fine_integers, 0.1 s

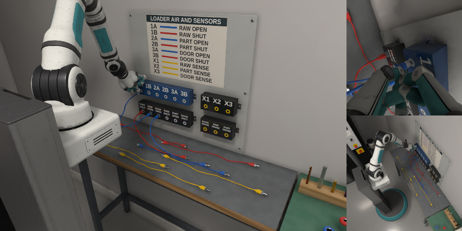R 635 254 1134, 62 5 -78, 32 -93 19, 10, tips 0 0 141, -14 2 120, 15 22 108, -11 1 147, 20 7 92. Base. Camera -322 -642 1646, 73 51 -46, 56 -83 -4
63511,25407,113370,28365,5759,10083,965,0,4,14081,-1401,236,11964,1549,2221,10821,-1134,62,14679,1997,661,9209,0,0,0

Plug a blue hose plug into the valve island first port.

64578,25457,113263,28365,5746,10084,1351,0,-499,14419,-1405,423,11849,1552,2230,10813,-340,-1264,13731,2006,681,9330,6,-1,3
